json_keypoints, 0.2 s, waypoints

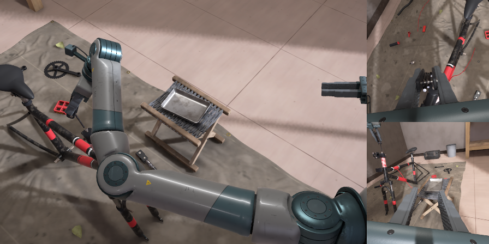R 649 -87 586, 33 91 -26, 85 -41 -33, 45. L 562 804 707, 1 55 -84, 96 -25 -15, 28. Camera -166 537 1596, 58 -7 -81, -11 -99 1
{"right": {"points": [609.3, -196.2, 617.3, 621.7, -74.1, 597.2, 676.9, -100.4, 575.8]}, "left": {"points": [560.1, 738.0, 807.7, 584.6, 797.8, 703.8, 538.5, 809.5, 710.8]}}

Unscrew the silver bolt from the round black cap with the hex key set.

{"right": {"points": [609.3, -196.1, 617.2, 621.7, -74.1, 597.1, 676.9, -100.4, 575.7]}, "left": {"points": [528.2, 753.8, 814.1, 567.4, 801.6, 710.7, 550.7, 812.6, 711.4]}}
